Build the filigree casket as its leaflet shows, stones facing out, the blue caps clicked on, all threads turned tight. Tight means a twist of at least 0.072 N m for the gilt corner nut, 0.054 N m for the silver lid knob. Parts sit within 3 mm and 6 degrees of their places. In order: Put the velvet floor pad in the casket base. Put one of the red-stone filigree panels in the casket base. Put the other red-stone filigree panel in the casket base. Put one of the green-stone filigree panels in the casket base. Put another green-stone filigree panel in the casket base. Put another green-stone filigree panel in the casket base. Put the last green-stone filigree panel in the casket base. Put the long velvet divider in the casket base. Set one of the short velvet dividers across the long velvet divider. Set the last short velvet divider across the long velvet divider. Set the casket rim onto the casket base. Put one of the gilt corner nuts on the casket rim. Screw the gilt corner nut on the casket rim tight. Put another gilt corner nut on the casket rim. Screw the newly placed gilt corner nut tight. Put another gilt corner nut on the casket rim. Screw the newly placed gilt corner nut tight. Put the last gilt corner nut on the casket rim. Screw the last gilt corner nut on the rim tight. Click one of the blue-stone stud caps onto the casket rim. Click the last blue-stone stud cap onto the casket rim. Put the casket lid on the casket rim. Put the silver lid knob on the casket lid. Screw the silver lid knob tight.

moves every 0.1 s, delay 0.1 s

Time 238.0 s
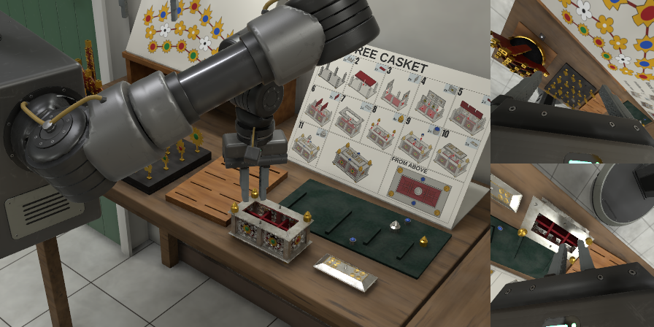C532 R507674498500600500402500478022e527571450 L442629618500600500598500480110e381545599

R553500495500483500500e511516475
R560500495500480500500e511519477
R564501494500479500500
R565501494500479499500
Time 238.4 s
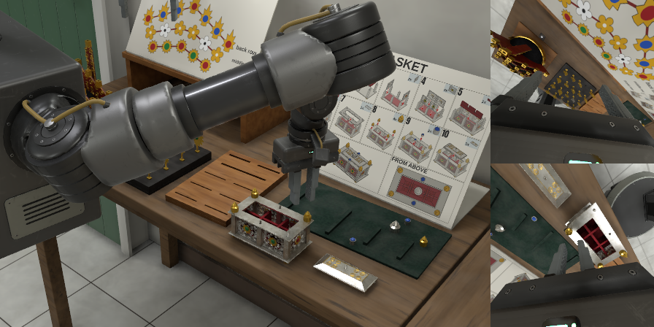C532 R532674496498600500412499452022e532579440 L443628618500600500598500480110e381545599

R566500495500478499500e504512499
R565500495500478499500
R563500495500479499500
R558500496500481498500e501511519
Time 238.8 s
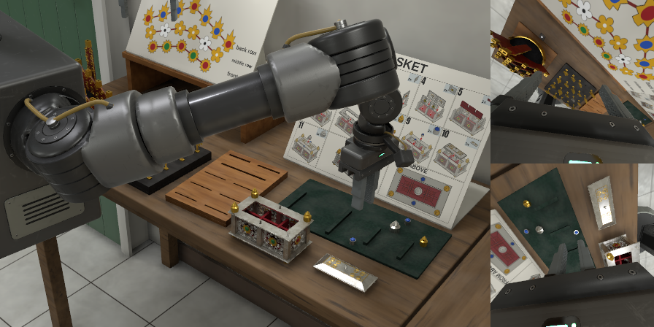C532 R563674493499600500434499425022e533583443 L443629618500600500598500480110e381545599

R550503497500484499500e501516522
R542510498500486499500e501521524
R535518499500488499500e501526525
R527528499500491499500e501530522
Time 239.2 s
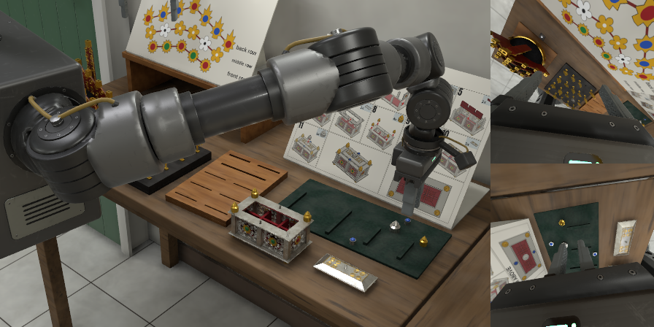C532 R579678492499600500449499414022e533592453 L442629618500600500598500480110e381545599

R519532500500494499500e501531518
R510527500500497499500e501526511
R504517500500498499500e501516504
R501508500
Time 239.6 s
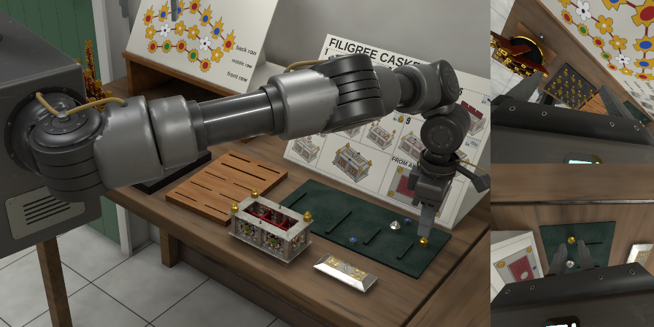C532 R584689492499600500454500411022e533602459 L443629618500600500598500480110e381545599

hold
hold
hold
hold
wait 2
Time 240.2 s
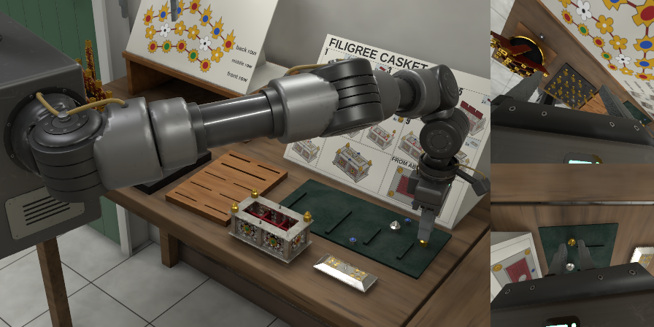C532 R584690492500600500454500411022e534603459 L442629618500600500598500480110e381545599

R500504501
R500507501
R500510501
R501510500
R500510500
